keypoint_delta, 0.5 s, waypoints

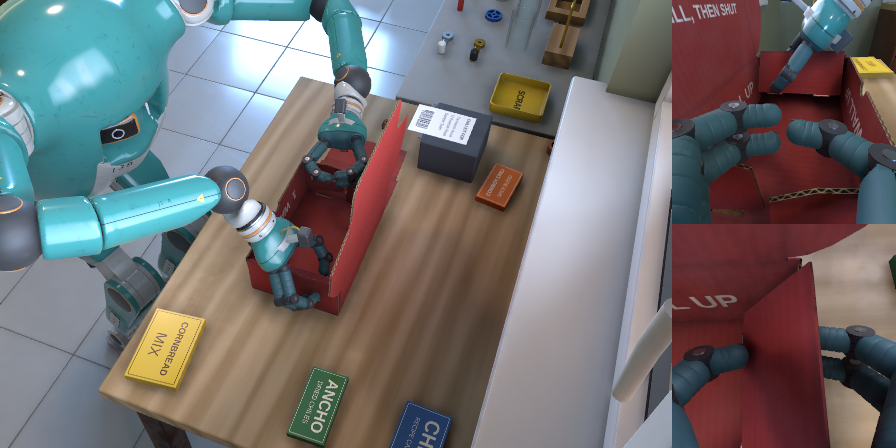R -27 963 640, 59 77 -24, -36 -1 -93, 42, tips 0 -34 130, 12 26 131, -12 26 131. L -5 917 831, -16 13 -98, -98 10 18, 3, tips 0 11 129, 12 -10 130, -12 -10 131. Base. Camera 1000, 0 78 63, 100 0 0

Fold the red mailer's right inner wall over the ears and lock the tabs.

R502503500491500474509499521t500516494i500487495m500487495 L506520498492498501502497499t500500501i500500500m500491503 B500500500
